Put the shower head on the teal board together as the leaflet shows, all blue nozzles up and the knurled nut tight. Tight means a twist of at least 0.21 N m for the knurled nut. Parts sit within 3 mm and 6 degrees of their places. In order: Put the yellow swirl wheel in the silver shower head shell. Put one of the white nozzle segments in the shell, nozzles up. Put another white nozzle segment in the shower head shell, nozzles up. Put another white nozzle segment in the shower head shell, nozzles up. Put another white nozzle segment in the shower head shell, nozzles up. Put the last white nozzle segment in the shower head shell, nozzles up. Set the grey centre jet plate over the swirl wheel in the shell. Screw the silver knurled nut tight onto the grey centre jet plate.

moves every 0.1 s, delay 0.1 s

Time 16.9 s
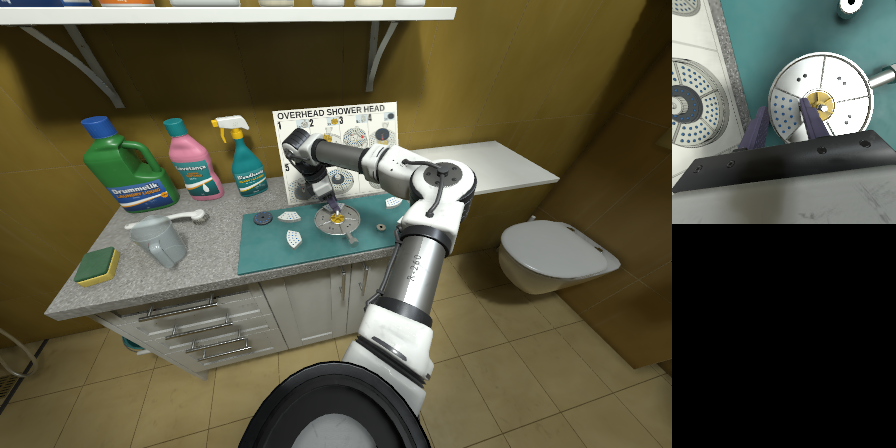C544 R500615392540591508520500402044e541554324

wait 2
R500494500
R500487500500500500512e500497499
R502476500e500492497
R506471499
R518476496500502499500
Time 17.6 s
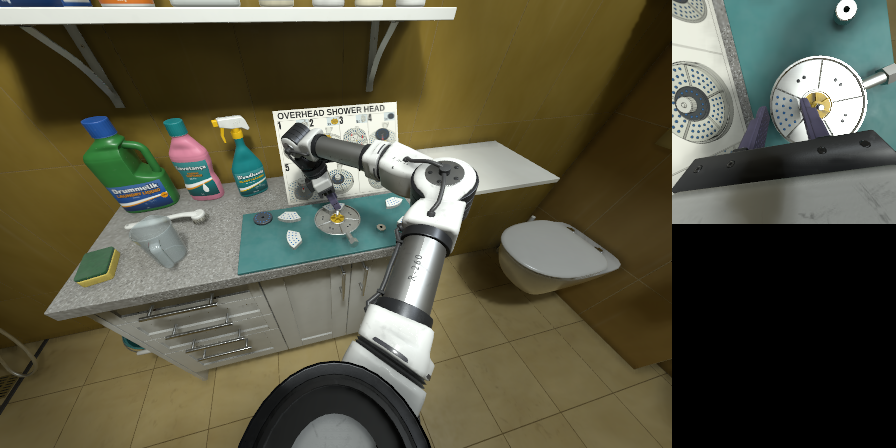C544 R500609392540591508520500402046e541551323

R532488493500505499500
R548497489500507499500
R558500487500509500500
R564500485500510500500
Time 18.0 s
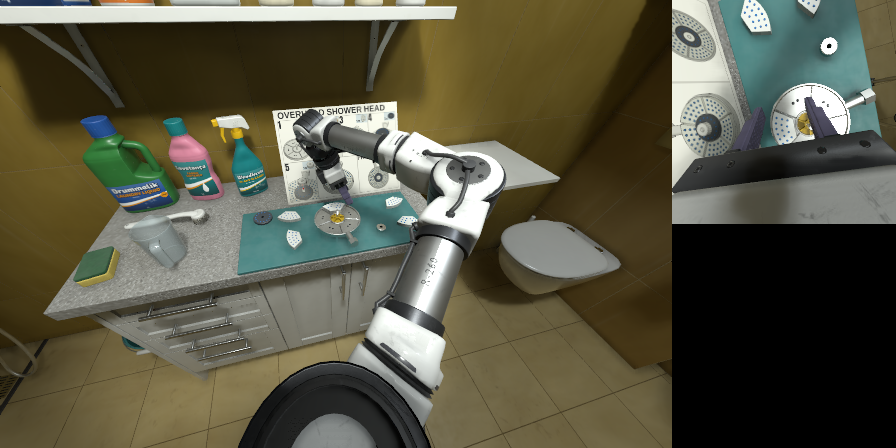C544 R515604388542591505513500401056e551548315

R564502485500510499500
R565507485500509499500
R563513485500509499500
R559518486500509499500
